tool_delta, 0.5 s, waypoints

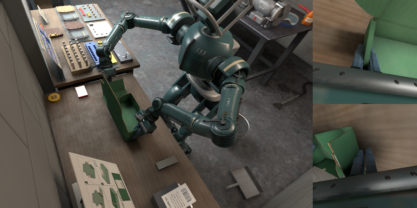R -152 829 773, 23 83 -50, -41 55 73, 6. L -1 834 488, -51 81 -29, -49 1 87, 9. Base. Camera 1647, 10 77 64, 99 -13 0

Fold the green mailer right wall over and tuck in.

R501464490489513499540 L499503501499500500491 B500500500
